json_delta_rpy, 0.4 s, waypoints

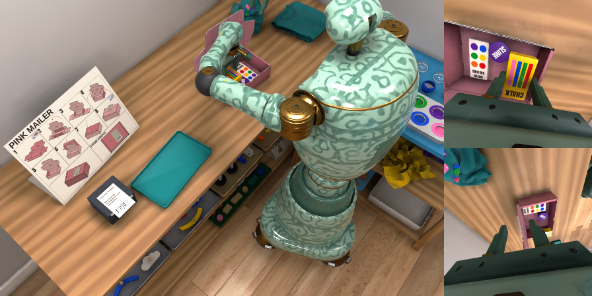R 616 -186 247, 1 31 -95, -100 1 -1, 45. L 528 57 113, 0 0 -100, 0 100 0, 50. Base. Camera -286 890 1341, 39 -38 -84, -69 -72 0

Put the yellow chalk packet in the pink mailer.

{"right": {"position": {"x": 0.1, "y": -0.5, "z": -0.3}}, "left": {"position": {"x": 16.3, "y": -0.4, "z": -33.7}, "rotation": {"roll": 0.0, "pitch": 0.0, "yaw": -0.5}, "grip": 0.44}, "base": {"forward": 0.0, "left": -0.1, "turn_left": 0.0}}
